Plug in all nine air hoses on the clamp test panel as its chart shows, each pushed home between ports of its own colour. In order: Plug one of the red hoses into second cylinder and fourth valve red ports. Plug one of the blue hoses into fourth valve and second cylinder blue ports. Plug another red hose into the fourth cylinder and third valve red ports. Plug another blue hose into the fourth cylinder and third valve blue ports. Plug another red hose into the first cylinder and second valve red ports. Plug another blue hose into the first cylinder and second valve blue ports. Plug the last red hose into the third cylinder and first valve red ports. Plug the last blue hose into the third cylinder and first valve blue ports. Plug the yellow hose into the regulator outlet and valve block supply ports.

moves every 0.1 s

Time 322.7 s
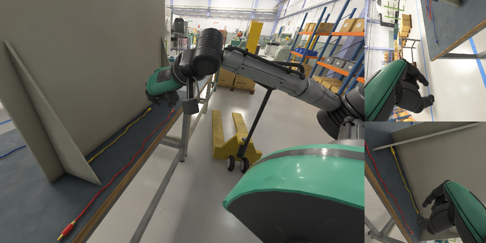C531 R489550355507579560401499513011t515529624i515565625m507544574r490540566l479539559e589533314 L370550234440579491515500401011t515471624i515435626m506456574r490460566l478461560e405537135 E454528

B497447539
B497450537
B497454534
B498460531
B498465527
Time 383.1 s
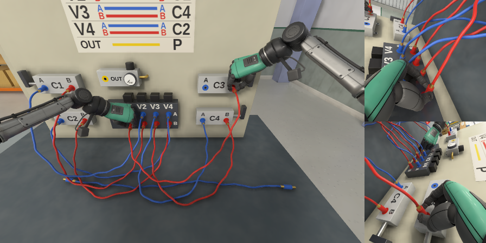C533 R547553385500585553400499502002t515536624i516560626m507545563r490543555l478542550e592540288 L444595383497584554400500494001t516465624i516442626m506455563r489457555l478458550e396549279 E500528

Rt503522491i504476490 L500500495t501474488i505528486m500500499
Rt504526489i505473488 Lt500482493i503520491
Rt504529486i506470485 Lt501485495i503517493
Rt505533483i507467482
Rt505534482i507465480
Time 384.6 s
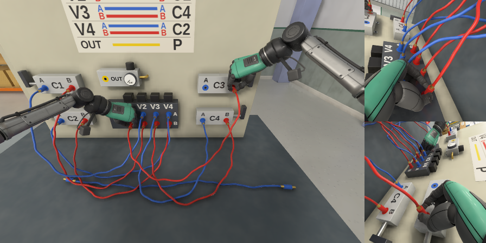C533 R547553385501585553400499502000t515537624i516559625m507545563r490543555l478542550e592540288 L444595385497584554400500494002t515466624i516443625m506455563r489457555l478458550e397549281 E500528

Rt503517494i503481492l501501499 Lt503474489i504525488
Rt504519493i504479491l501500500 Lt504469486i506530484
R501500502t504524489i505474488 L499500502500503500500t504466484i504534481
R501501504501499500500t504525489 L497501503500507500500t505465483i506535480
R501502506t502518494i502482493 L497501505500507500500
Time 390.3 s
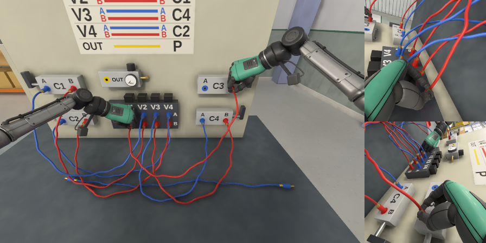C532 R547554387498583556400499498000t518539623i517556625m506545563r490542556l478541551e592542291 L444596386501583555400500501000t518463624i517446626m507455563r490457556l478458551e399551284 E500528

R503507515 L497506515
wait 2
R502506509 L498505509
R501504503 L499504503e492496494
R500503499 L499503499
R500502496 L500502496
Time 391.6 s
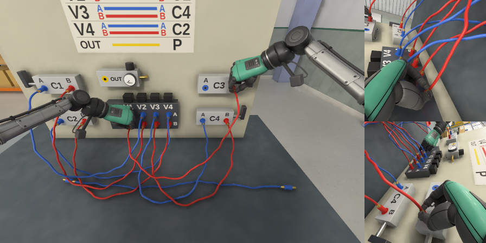C533 R547554383498582557400499499000t516539623i516556625m506545563r490543556l478542551e595543286 L444596382500583556400500500000t516463624i516446626m507455563r490457556l478458551e395550278 E500528

R500495496t500497500i500502499m500500506r500499505l501498504 L500498497t500501499i500497498m500501509r500501505l501502506
R501489493t500490501i499508500m500499506r500498505l501497507 L500494495t499508501i499490500m500500507r500502505l501502506
R505479489500501500500t499489501i498509501m500499505r500499504e507489496 L499487492t500509501i499489500m500500503l500501503
R511474488500504500500t499491501m500500503r500500502l500499504 L497480491t500508501m499500502r500500502l500500502
R520485491500510500500t499497501i499503501m500500502r500500502 L494477490500497500500t500503500i499497500r500500502l500500502
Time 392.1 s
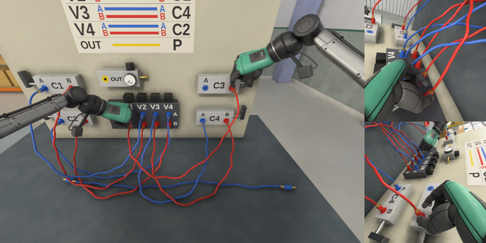C533 R549548381499583556400499500009t515530624i515564625m507544570r490541562l479539558e598539284 L443592380500583556400500500009t515470624i515436625m507456571r490459562l478460557e393548277 E500528

R529501496500516500500m500500502r500500502 L490476489500494500500m500500502r500500502
R531514500500518500500t500501500i500499500m500500502r500500502 L484481488500491501500t500499500i500501500m500500502r500500502
R530519501501518499500m500500502r500500502 L480486486501490501500r500500502l501501501
R528522501501519499500m500500502 L478490483501490500500
R527522501501519499500 L478491481501490500500m500500501
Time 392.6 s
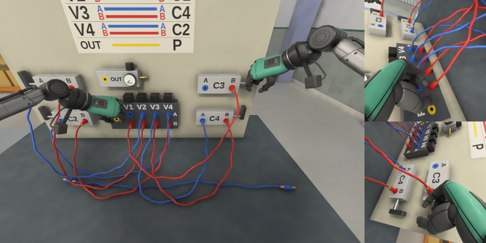C533 R564552380517582555404500529011t515529624i515565626m507544573r490541565l478539559e607542276 L436583374492582556401499486011t515471624i515435625m506456574r490459565l479461560e384544267 E500528

R527522501501518499500 L481490479500489500500r500501501
R528522501501518500500 L486489477500489500500e484490473
R529523501500519500500 L489486476500489500500
R529522501500519499500e508501489 L492484476500489501500
R529522502501519499500 L493483476501490501500
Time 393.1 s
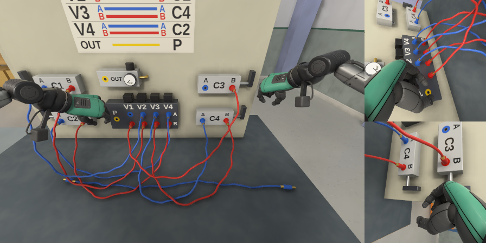C533 R579564380535582546420500560011t515529624i515565626m507544574r490541566l478539559e613545270 L427576362481582554406500467010t515471624i515435625m506456574r490460566l479461560e377540254 E500528

R529521502501518499500 L494482476501490500500
R529523501500518499500 L494482477500489500500
R529522501501519499500 L495481477500489500500
R528523502501519499500 L496481477500489501500
R528522502501518499500 L496481477500489501500
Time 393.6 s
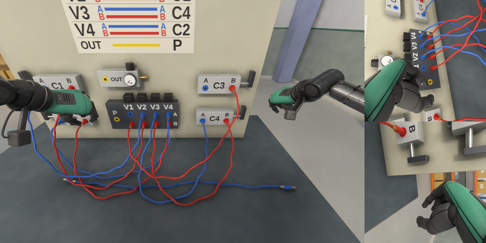C533 R596576381549581533445500584011t515529624i515565626m507544574r490541566l478539559e614548268 L424567349470581551414500449010t515471624i515435625m506456574r490460566l479461560e373538243 E500528

R528523502501518499500 L495481477500489500500
R528523503501519499500 L494481477500490500500
R528523503500519499500 L493482478501490501500
R528522503501518499500 L492482478501489501500
R529522503501518499500 L490483478500489500500
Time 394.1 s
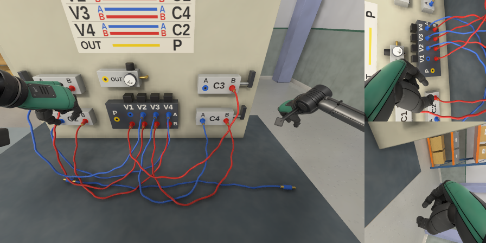C533 R611588382558580515477499597011t515529624i515565626m507544574r490541566l478539559e611552271 L420557337460580545425500433010t515471624i515435625m506456574r490460566l479461560e372537235 E500528

R529520503501518499500 L489484478500489500500
R527517502501517499500 L490488479500490500500
R524514501500515499500 L492491480500492500500
R519509501500511499500 L495494484500494500500
R514505501500507499500 L498497489500496500500
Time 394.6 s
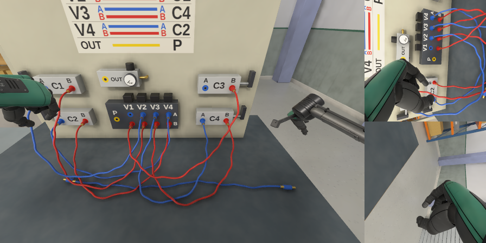C533 R626598382561579496508499600011t515529624i515565626m507544574r490541566l478539559e605554276 L415550325452579538439501421010t515471624i515435625m506456574r490460566l479461560e371537228 E500528

R508502500500504500500 L499499494
Re500497501 L500500498499499501500
hold
L500500500500500500500
hold
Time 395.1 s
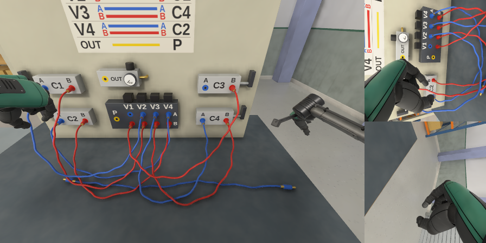C533 R628598382560579494512499599011t515529624i515565626m507544574r490541566l478539559e605554277 L415550324451579536440500420010t515471624i515435625m506456574r490460566l479461560e371537227 E500528

hold
hold
B496503500
B490508500
B482514500
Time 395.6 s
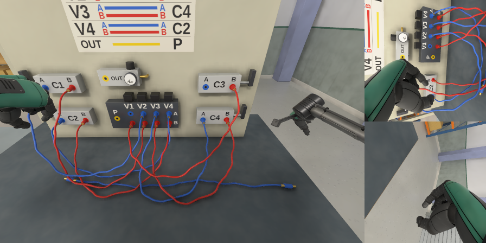C533 R628599382560580494512499599011t515529624i515565626m507544574r490541566l478539559e604554275 L415550323451579536440500420010t515471624i515435625m506456574r490460566l479461560e370537225 E500528

B475519500
B469524500
B464527500
B460530500
B458532500
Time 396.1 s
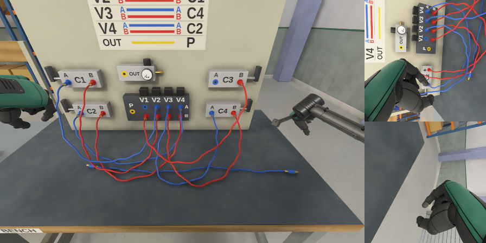C533 R628598382560579494512499599011t515529624i515565626m507544574r490541566l478539559e605554277 L415550324451579536440500420010t515471624i515435625m506456574r490460566l479461560e371537227 E500528

B457534499
B457533499
B459531500
B462529500
B467526500
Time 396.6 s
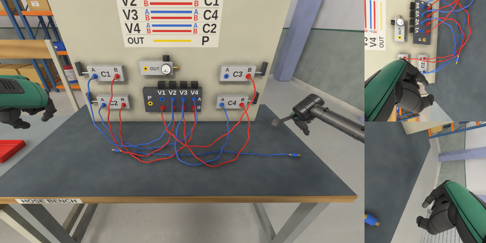C532 R628598382561579494511498599011t515529624i515565626m507544574r490541566l478539559e605554277 L415550324451579537440500420010t515471624i515435625m506456574r490460566l479461560e371537228 E500528

R501502501500500500500 B473521500
B479516500
B486511500
B493505500
hold
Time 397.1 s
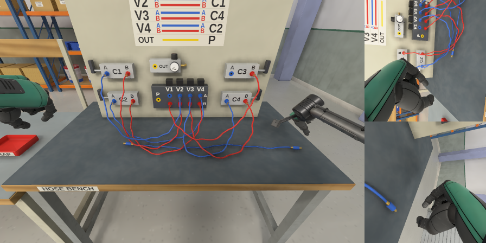C532 R628598382561579494511498599011t515529624i515565626m507544574r490541566l478539559e605554277 L415550324451579537440500420010t515471624i515435625m506456574r490460566l479461560e371537228 E500528

hold
hold
hold
hold
R498502499
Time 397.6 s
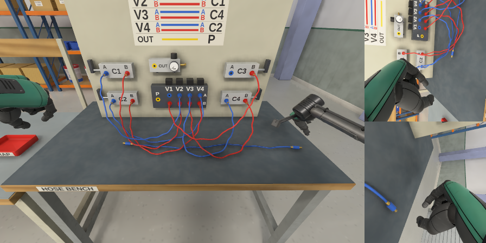C533 R628598382561579494511499599011t515529624i515565626m507544574r490541566l478539559e605554277 L415550324451579536440500420010t515471624i515435625m506456574r490460566l479461560e371537227 E500528

R498508499
R499516500
R499520500
R499519500
R500513499
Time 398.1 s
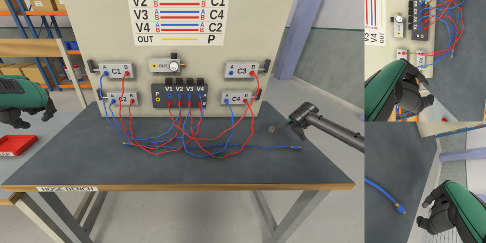C533 R627606382561579494512499599011t515529624i515565626m507544574r490541566l478539559e604557277 L415550324451579536440500420010t515471624i515435625m506456574r490460566l479461560e371537227 E500528

R501506500501500500500
R500502500
hold
hold
R500510499500498500500
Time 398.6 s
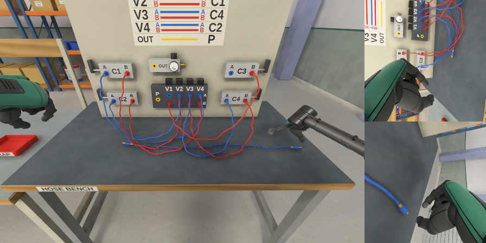C533 R627608382561579495511498599011t515529624i515565626m507544574r490541566l478539559e604557277 L415550324451579536440500420010t515471624i515435625m506456574r490460566l479461560e371537227 E500528

R500521499500497500500
R501528500500497499500
R501528501
R500522500500499500500
R500513499
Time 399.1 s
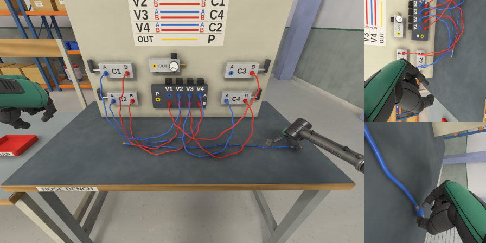C533 R627621382561579497508498600011t515529624i515565626m507544574r490541566l478539559e601562277 L415550324451579536440500420010t515471624i515435625m506456574r490460566l479461560e371537227 E500528

hold
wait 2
R500500500
hold
R499502500
R500503500
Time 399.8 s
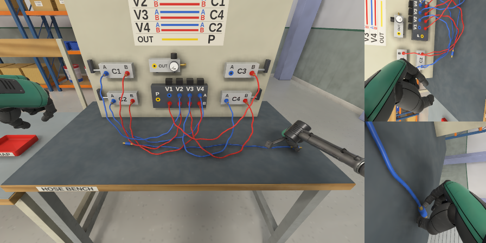C533 R627622382561579497508498600011t514529624i515565626m507544574r490541566l478539559e601563277 L415550324451579536440500420010t515471624i515435625m506456574r490460566l479461560e371537227 E500528

R500503500t501500500
hold
Rt502500500
hold
Rt502503500i501496500
R501503500t502505500i501494500
R502503500t501505500i501493500
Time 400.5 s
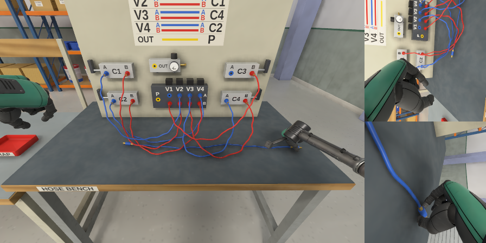C533 R628622382561579497507498600007t514531624i515563626m507544574r490541566l478539559e601563277 L415550324451579537440500420010t515471624i515435625m506456574r490460566l479461560e371537227 E500528

Rt501505500i501492499
Rt501504500i501491499
Rt500502500i501491499
Rt501509497i502488496
Rt503519493i504479491m500500497r500500497l501501498
